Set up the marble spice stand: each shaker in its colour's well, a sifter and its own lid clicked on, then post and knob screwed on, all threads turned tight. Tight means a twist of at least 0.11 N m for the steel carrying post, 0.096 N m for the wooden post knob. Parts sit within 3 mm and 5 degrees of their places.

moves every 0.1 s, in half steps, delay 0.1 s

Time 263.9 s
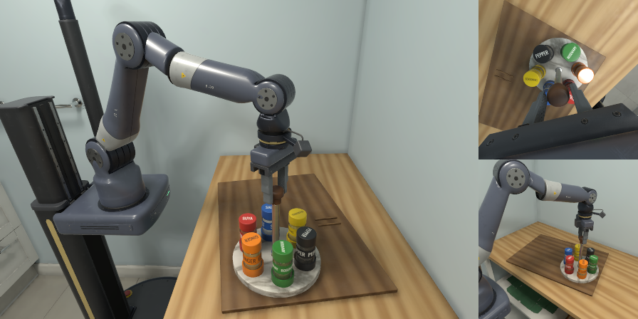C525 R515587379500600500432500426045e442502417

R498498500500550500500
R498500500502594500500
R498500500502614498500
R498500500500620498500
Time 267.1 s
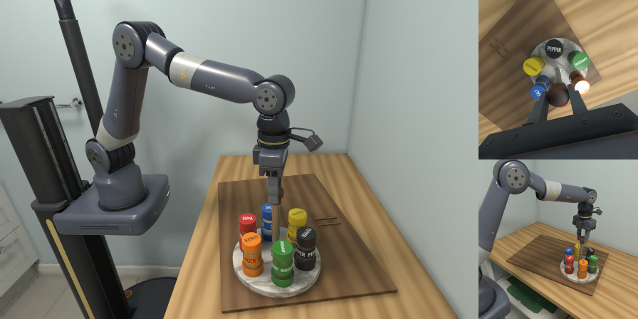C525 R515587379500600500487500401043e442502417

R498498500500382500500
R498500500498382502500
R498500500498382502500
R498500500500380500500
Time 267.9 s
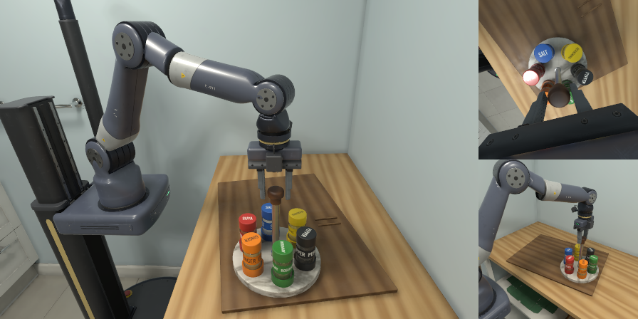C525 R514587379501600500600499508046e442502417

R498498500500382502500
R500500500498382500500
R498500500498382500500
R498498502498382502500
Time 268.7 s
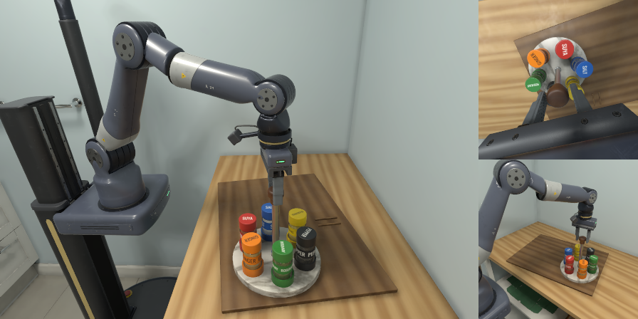C525 R515587379500600500471500596046e443502416

R498500502498380500500
R498498502498380500500
R498498500498380502500
R498498500498382502500
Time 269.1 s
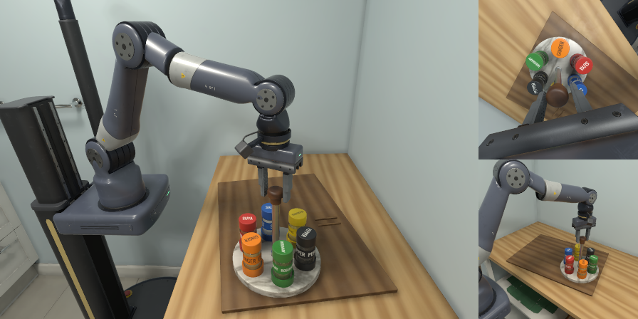C525 R515587379500600500407500537046e442502417

R498498500500382500500
R498498500500380500500
R498498500498382500500
R498500500498390500500
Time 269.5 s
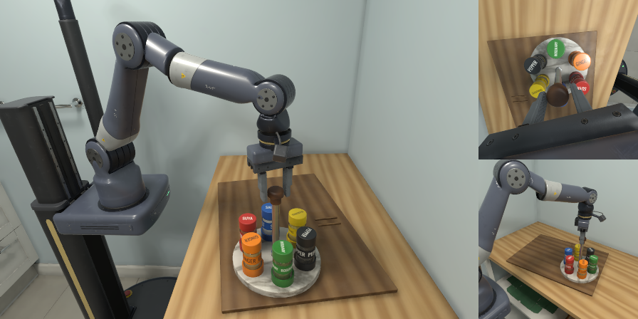C525 R515587379500600500413500451046e442502417

R498500500500430500500
R498500500500474500500
hold
R498498502
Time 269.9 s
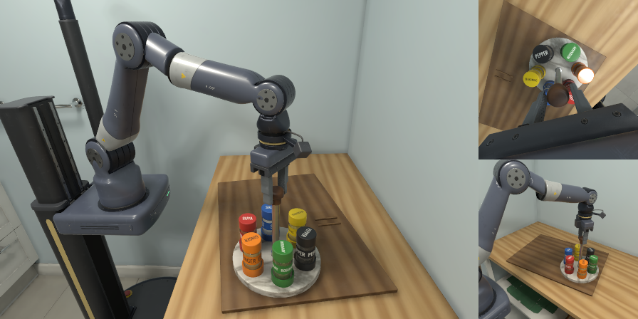C525 R515587379500600500432500426046e442502417

R498498502500508500487
R498498500500550500500
R498498500500594500500
R498498500502616498500
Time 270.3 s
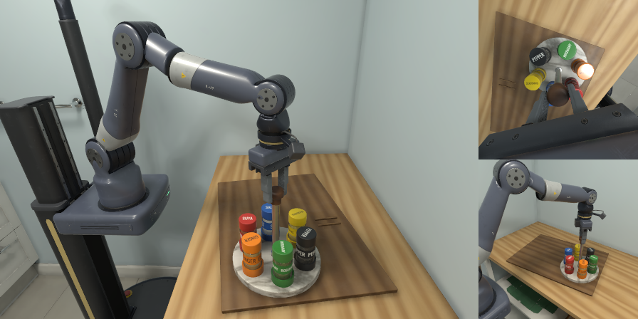C525 R515587379500600500411500455037e443502417

R498498500502620498500
R498498500502618500500
R498498500500618500500
R496498500500620500500
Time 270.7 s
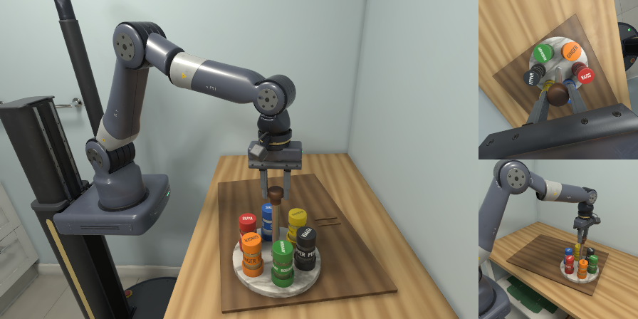C525 R515587379500600500409500541037e443502417

R496498500502620498500
R496498500502620498500
R494498499502618500500
R494498501502618500500
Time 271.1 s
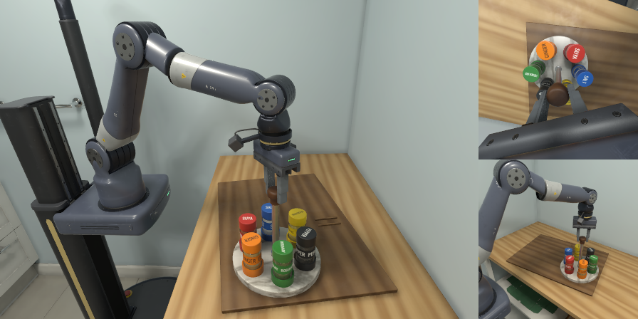C525 R515587379501600500475500597037e442502417

R494498501502620500500
R494498501502618500500
R494498501502620500500
R494498503504620500500
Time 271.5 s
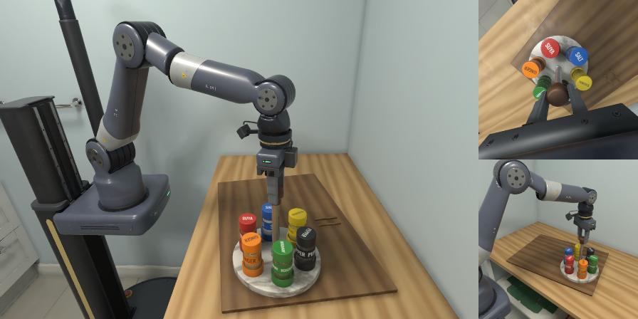C525 R515587379501600499560501580037e442502417

R496498504504620498500
R496500504504618498500
R496500504502620498500
R496500504502620498500
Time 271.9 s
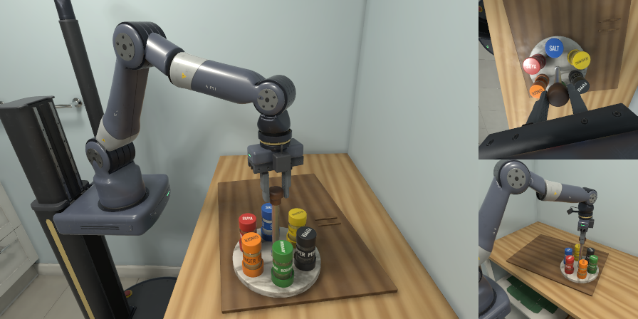C525 R515587379500600499600500503037e443502417

R498500504502618498500
R498500504502620498500
R498500504502618498500
R498500504502620498500
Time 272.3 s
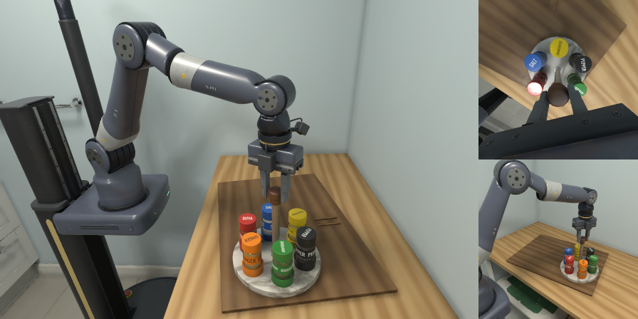C525 R514587379500600500565500424037e443502417

R498500504502620498500
R500500502502622498500
R500500502502610500500
R500500502500568500500
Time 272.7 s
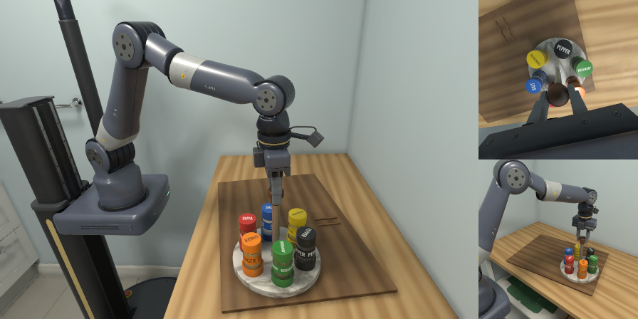C525 R514587379500600500484500401037e443502417

hold
hold
hold
R498498502500454500510
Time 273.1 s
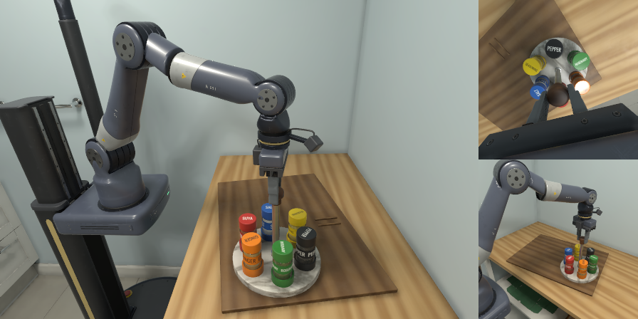C525 R514587379500600500473500404037e443502417

R498498502500406500509
R498500500500388500500
R498500498500386500500
R498498500500388500500
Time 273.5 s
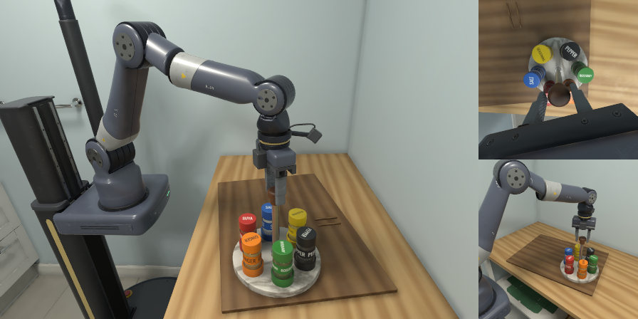C525 R515588379500600500547500412046e443502417

R498498500498386500500
R498498500498388500500
R500498502500386502500
R500498500500388502500
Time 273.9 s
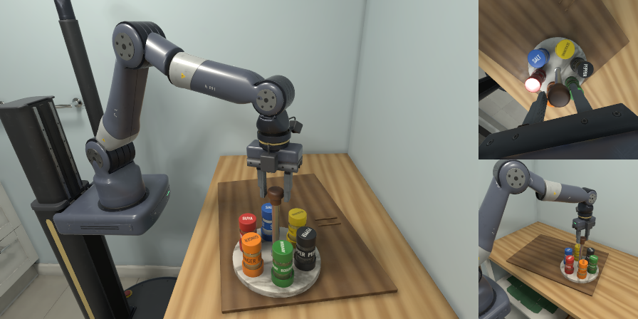C525 R515587379500600500597500477046e443502417

R498500500498388500500
R496500500498388500500
R498498502500388500500
R498498500500386502500
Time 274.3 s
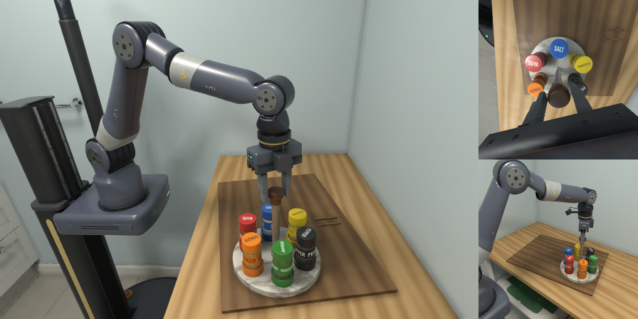C525 R515587379500600500581500558046e442502417

R498498500498388502500
R498500500498388500500
R498500500500388500500
R498498500500388500500
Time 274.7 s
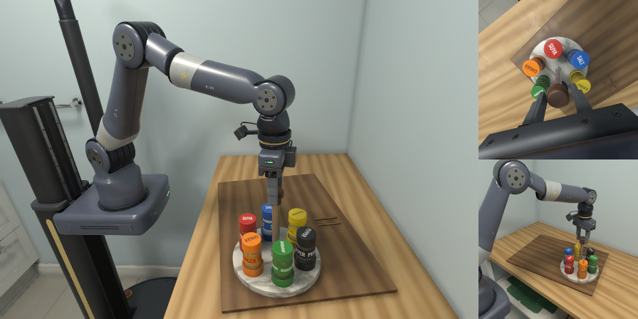C525 R515587379500600500511500599046e442502417

R498498500498388500500
R498498500498388502500
R498498502498388502500
R498500502500388500500
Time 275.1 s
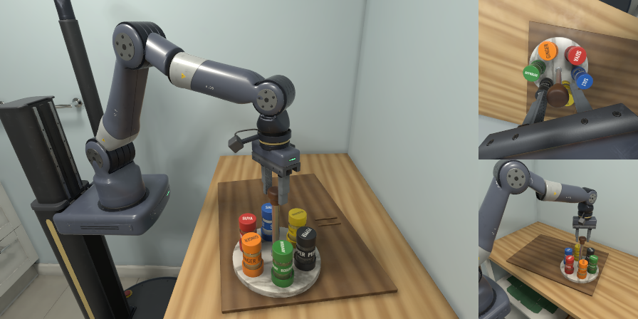C525 R515587379500600500432500573046e443502417

R498500500500396500500
R498500500500434500500
R498498500498478500500
hold
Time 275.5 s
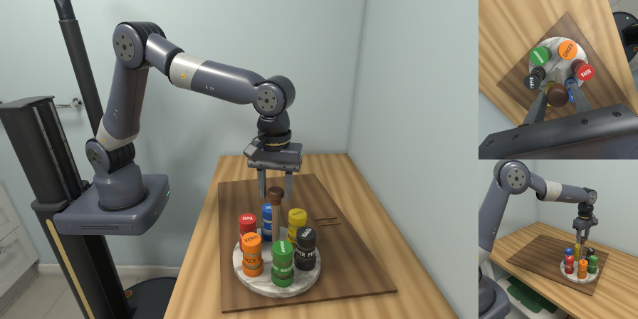C525 R515587379500600500405500532046e442502417

R498498500500500500500
hold
R498500500500508500487
R498498502500546500500
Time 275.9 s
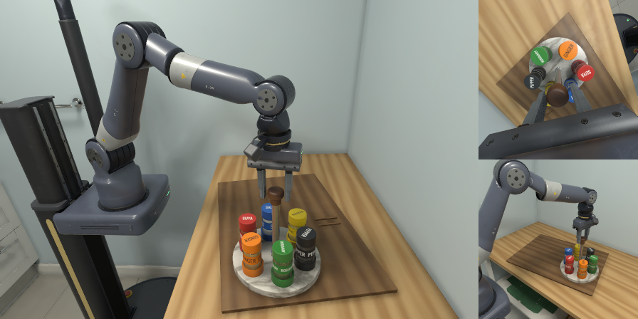C525 R515587379500600500406500534041e443502417

R498498502502590500500
R496498502502612498500
R496498502502614498500
R496498502502614500500
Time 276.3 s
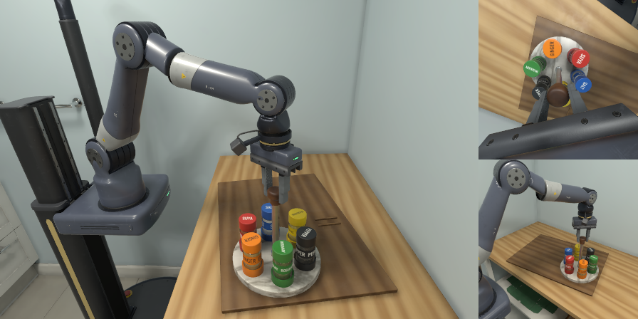C525 R515587379501600500454500589036e442502417

R496498502502614500500
R496498502502614500500
R496498502502614500500
R496498502502612500500
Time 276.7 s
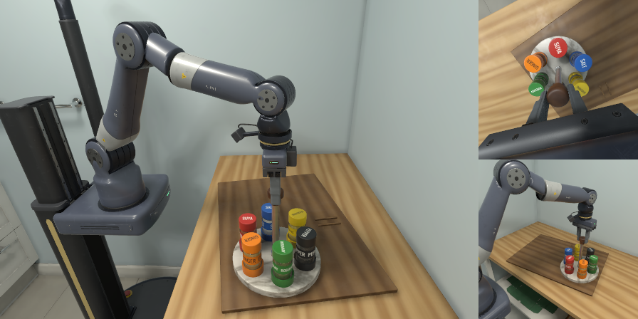C525 R515588379500600499537501593036e443502417

R496498502502612498500
R496498502502614498500
R496498504502612498500
R496498504502614498500
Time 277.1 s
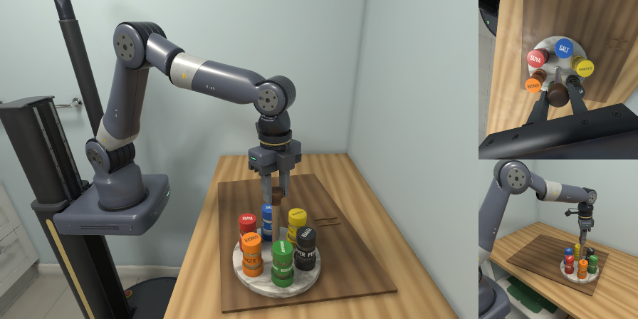C525 R515588379500600499594500535037e443502417

R498498502502616498500
R498498500502616498500
R496498500502614498500
R496498500500614498500
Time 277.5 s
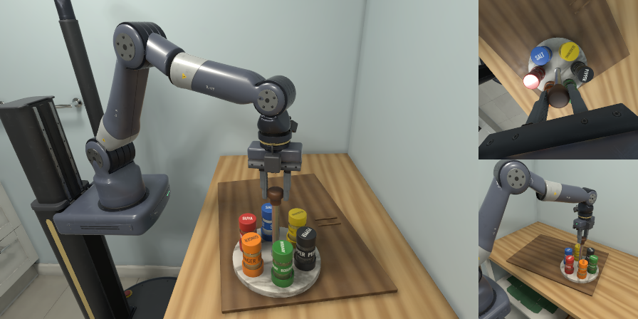C525 R515588379501600500589500454037e443502417

R496500500500616500500
R496500500502616500500
R496500502502618500500
R496498502502616500500
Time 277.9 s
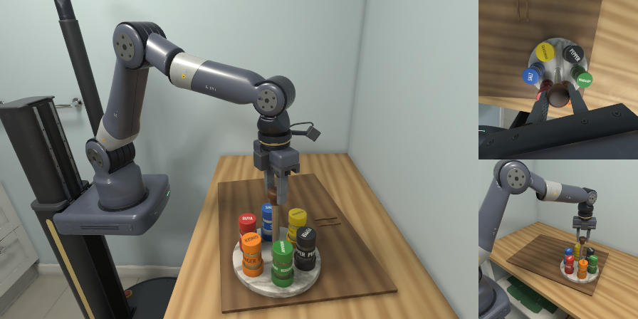C525 R515588379500600500523500403038e443502417

R498498502502608500500
R498498502500568500500
hold
hold
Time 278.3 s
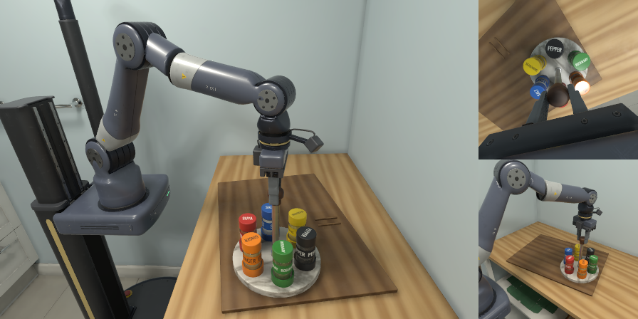C525 R515588379500600500473500404037e443502417

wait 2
R498500502500502498520
hold
R498498500
R500498498500500500500
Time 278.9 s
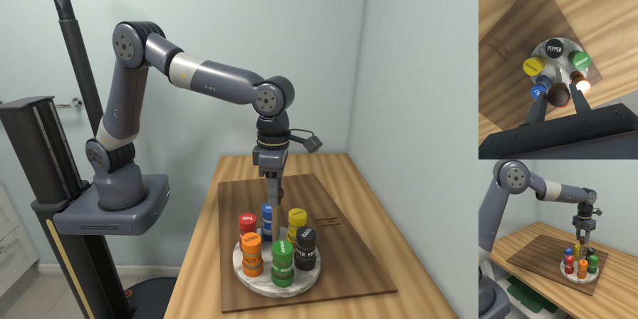C525 R514588379501600500472500404052e442502417

hold
hold
R498488502
R496472502
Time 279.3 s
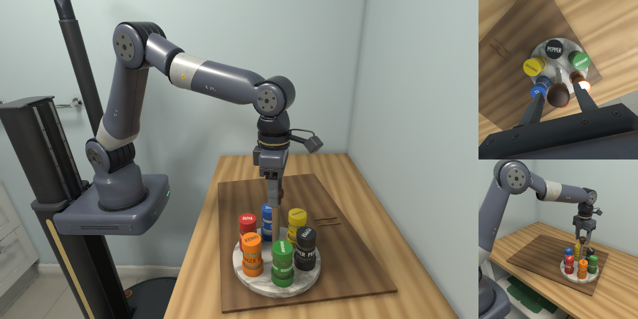C525 R515588379500600500472500404056e442502417

R496452502
R494434501
R481432506
R464446517
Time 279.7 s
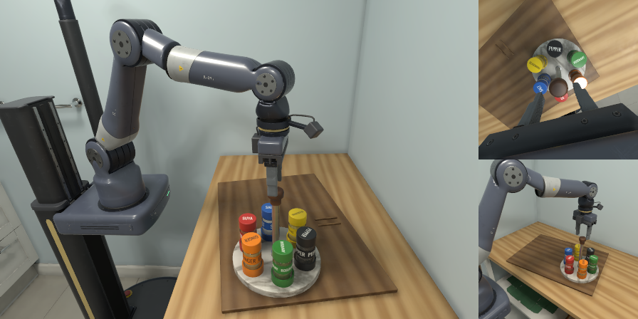C525 R514576380501600500472500404056e439499419

R443464527
R424478535
R414486538
R418488537
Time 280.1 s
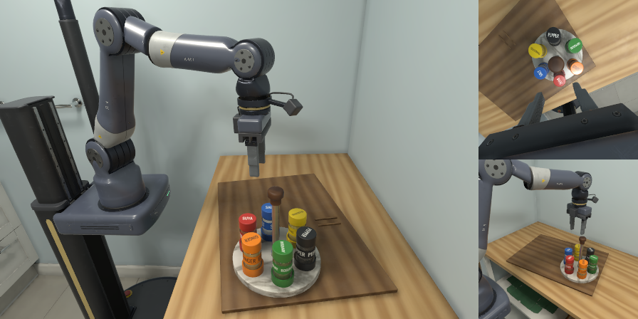C525 R501569386501600500472500404056e424491426

R433490532
R452494522
R473496512
R489498505
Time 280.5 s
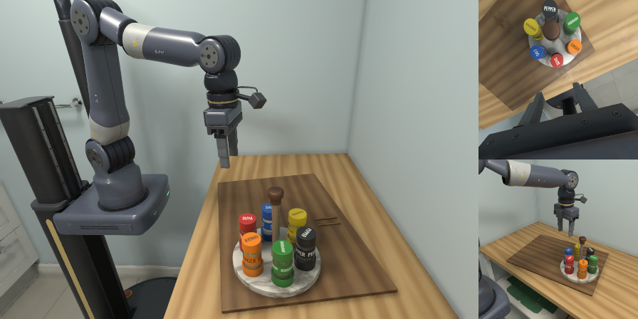C525 R488568392501600500472500404056e414488431

hold
hold
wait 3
R500500498
hold
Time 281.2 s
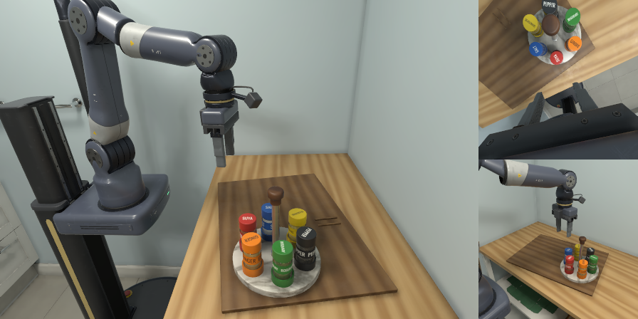C525 R487568392500600500472500404056e414488431

hold
hold
hold
hold
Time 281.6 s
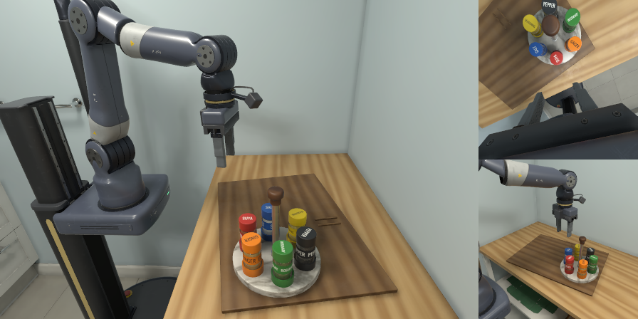C525 R487568392500600500472500404056e414488431

hold
hold
hold
hold
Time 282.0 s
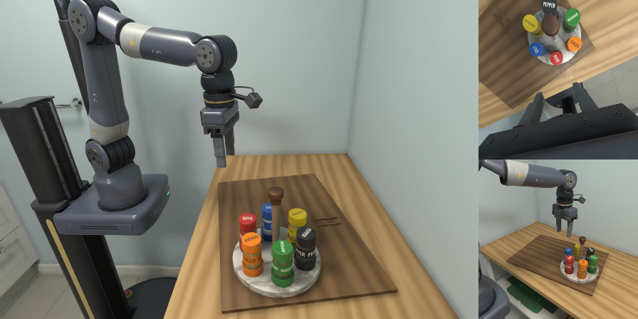C525 R487568392500600500472500404056e414488431

done
